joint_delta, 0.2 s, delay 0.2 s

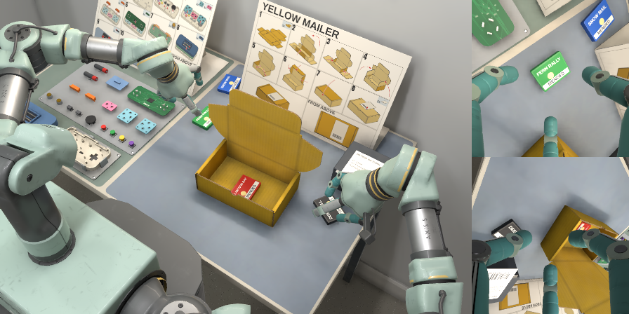R joints 81 61 -67 100 -102 107 93, 470 -263 149, -3 50 -87, -6 87 50, 47, tips 0 -32 147, 27 16 147, -27 16 147. L joints 100 43 -99 106 -134 88 41, 590 215 111, 45 0 -89, 89 1 45, 80, tips 0 48 146, 42 -24 147, -42 -23 147. Torso joints 292. Base. Camera -108 -425 1015, 52 36 -78, 57 -82 0

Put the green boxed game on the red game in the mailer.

R501501501503500500502499t500500500i500500500m500500500 L488440494383527458461501t500500500i500500500m500500500 B500500500
